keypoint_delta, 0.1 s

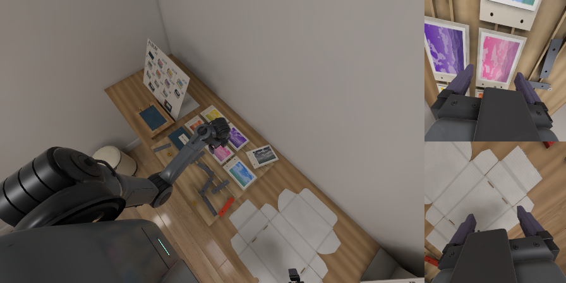R 310 735 -257, 33 94 4, 15 -2 -99, 94. L 38 799 331, 1 100 1, -76 1 -65, 94. Base. Head 47 66. Camera 867, 0 91 41, 100 0 0

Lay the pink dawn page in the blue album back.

R500500500 L499505498499498498498500499 B500500500 E500500
